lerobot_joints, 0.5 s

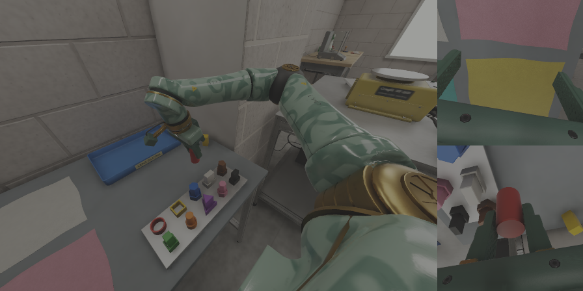R joints 117 46 -98 111 -134 126 -75, 495 -256 136, 2 -27 -96, 100 7 0, 29. L joints 131 63 -105 117 -112 115 -82, 451 296 180, -1 1 -100, -99 12 1, 110. Torso joints 216. Base. Camera 182 -60 460, 55 -54 -63, -70 -71 0
{"right_j1.pos": 116.9, "right_j2.pos": 46.0, "right_j3.pos": -98.4, "right_j4.pos": 110.7, "right_j5.pos": -133.7, "right_j6.pos": 126.2, "right_j7.pos": -75.4, "right_grip.pos": 27, "left_j1.pos": 131.5, "left_j2.pos": 62.8, "left_j3.pos": -105.1, "left_j4.pos": 116.8, "left_j5.pos": -112.3, "left_j6.pos": 115.0, "left_j7.pos": -82.1, "left_grip.pos": 100, "t1.pos": 216.5, "forward.pos": 0.0, "left.pos": 0.0, "turn_left.pos": 0.0}

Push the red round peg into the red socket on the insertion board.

{"right_j1.pos": 114.1, "right_j2.pos": 32.4, "right_j3.pos": -93.8, "right_j4.pos": 113.2, "right_j5.pos": -131.5, "right_j6.pos": 129.2, "right_j7.pos": -60.5, "right_grip.pos": 17, "left_j1.pos": 131.5, "left_j2.pos": 62.9, "left_j3.pos": -105.1, "left_j4.pos": 116.8, "left_j5.pos": -112.3, "left_j6.pos": 115.0, "left_j7.pos": -82.1, "left_grip.pos": 100, "t1.pos": 216.5, "forward.pos": 0.2, "left.pos": -0.1, "turn_left.pos": 0.0}
